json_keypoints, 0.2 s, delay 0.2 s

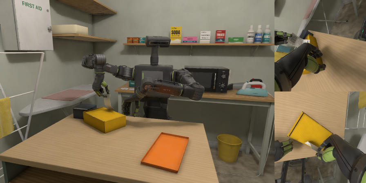R 429 -228 174, -54 31 -78, 62 -48 -62, 1, tips 15 34 125, 16 56 125, 6 44 74, -10 40 66, -21 39 60. L 437 -60 70, 15 -8 -98, 44 90 -1, 34, tips 15 -22 124, 21 -71 126, 4 -71 125, -13 -72 122, -28 -73 109. Base. Camera 1465 253 445, -94 -25 -21, -26 96 1
{"right": {"points": [493.4, -265.3, 268.0, 422.4, -222.4, 180.6, 435.6, -232.6, 167.5], "thumb": [15.3, 33.7, 124.5], "index": [16.1, 56.3, 124.6], "middle": [6.3, 43.6, 74.2], "ring": [-10.1, 40.3, 66.2], "little": [-21.2, 39.0, 59.6]}, "left": {"points": [418.7, -50.3, 188.0, 448.7, -36.2, 69.6, 425.1, -84.5, 70.0], "thumb": [15.4, -22.2, 124.4], "index": [20.7, -71.1, 125.9], "middle": [4.2, -71.0, 125.0], "ring": [-12.6, -71.9, 121.6], "little": [-27.6, -73.2, 109.3]}, "base": [0.0, 0.0, 0.000]}

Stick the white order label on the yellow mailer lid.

{"right": {"points": [492.1, -264.8, 268.9, 420.7, -221.6, 181.8, 434.6, -232.5, 167.9], "thumb": [15.4, 33.6, 124.4], "index": [15.1, 59.3, 124.6], "middle": [6.2, 43.6, 74.0], "ring": [-10.1, 40.4, 65.6], "little": [-20.9, 38.9, 59.6]}, "left": {"points": [417.7, -50.9, 185.1, 447.8, -36.6, 66.7, 424.0, -85.2, 67.2], "thumb": [15.3, -22.4, 124.3], "index": [20.7, -71.0, 125.9], "middle": [4.2, -71.1, 125.1], "little": [-27.7, -73.3, 109.4]}, "base": [0.1, 0.2, 0.000]}
